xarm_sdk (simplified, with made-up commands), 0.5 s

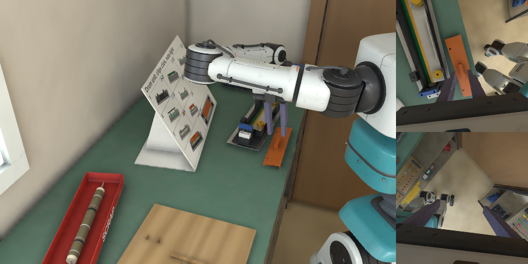R 290 -331 321, 0 0 -100, 0 -100 0, 128. L 359 200 62, -10 -13 -99, -68 -71 16, 34. Base. Camera -620 752 782, 80 -24 -55, -28 -96 1
right.set_servo_cartesian([290.2, -331.3, 321.0, -180.0, 0.0, -0.1])
right.set_gripper_position(850)
left.set_servo_cartesian([358.5, 199.7, 61.6, 170.6, -1.2, -43.7])
left.set_gripper_position(226)
base.move(0.0, 0.0, 0.0)

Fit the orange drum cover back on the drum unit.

right.set_servo_cartesian([290.2, -331.3, 320.9, -180.0, 0.0, -0.1])
left.set_servo_cartesian([358.0, 199.2, 48.8, 169.8, 0.1, -35.5])
base.move(-0.1, -0.1, 0.0)
